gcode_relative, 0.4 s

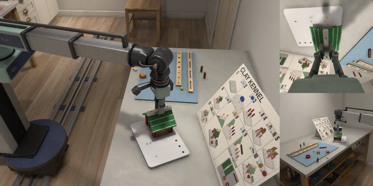R 903 -312 130, 0 -1 -100, -46 89 -1, 14. Camera 936 -1012 826, -12 74 -66, 99 12 -4

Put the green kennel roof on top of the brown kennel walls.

G91 G1 X0.1 Y-0.1 Z-2.2 A0.0 B0.0 C0.0 S28.6
